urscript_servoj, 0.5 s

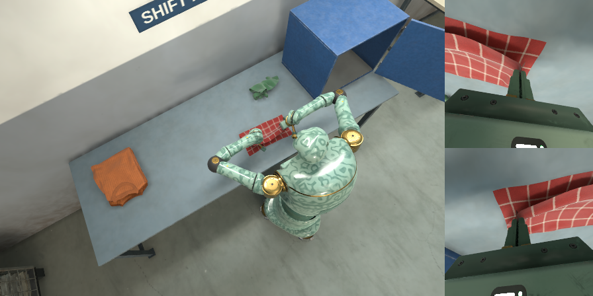R joints 92 35 -90 127 101 -110 129, 437 -107 69, 26 0 -97, 2 100 1, 2. L joints 102 42 -101 127 98 -96 117, 449 145 70, 26 -1 -97, 1 100 -1, 2. Torso joints 244. Base. Camera -107 479 1547, 39 -9 -92, -47 -87 -11
servoj([1.6088, 0.6101, -1.5756, 2.2098, 1.7552, -1.9172, 2.2444]) # right
rq_move(250) # right
servoj([1.7872, 0.7284, -1.7609, 2.2224, 1.7033, -1.6760, 2.0402]) # left
rq_move(250) # left
set_torso([0.244])
set_base([0.000, 0.000, 0.0000])

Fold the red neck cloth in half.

servoj([1.5358, 0.6039, -1.6314, 2.3009, 1.6813, -1.9327, 2.3672]) # right
rq_move(255) # right
servoj([1.7191, 0.7421, -1.8168, 2.3217, 1.6045, -1.6736, 2.1338]) # left
rq_move(254) # left
set_base([0.000, 0.000, -0.0001])
